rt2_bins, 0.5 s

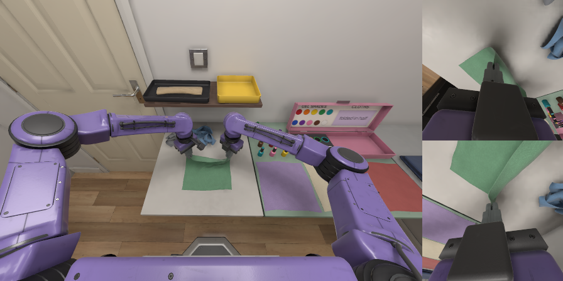R 520 -90 105, 0 0 -100, 70 71 -1, 2. L 519 109 103, -1 0 -100, 69 -72 -1, 2. Base. Head 0 50. Camera 127 0 679, 64 0 -77, 0 -100 0

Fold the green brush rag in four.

0 130 128 126 128 128 128 255 131 128 126 128 128 128 252 128 128 128 128 128
